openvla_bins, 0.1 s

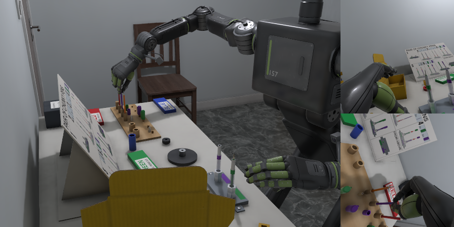R -199 -94 1410, -24 78 58, -66 30 -69, 0, tips 15 38 125, 16 55 126, 7 44 67, -10 41 60, -20 40 55. L 224 158 830, -72 44 54, 70 48 53, 96, tips 15 12 123, 21 -106 124, 4 -106 125, -13 -107 122, -28 -104 102. Base. Camera 600, -1 -92 -40

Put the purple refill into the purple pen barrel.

128 123 126 128 128 128 0 128 128 128 128 128 128 128 128 128 128 128 128 128 128 128 128 128 128 128 128 128 255 128 128 128 128 128 128 128 128 128 128 128 128 128 128 128 128 128 128
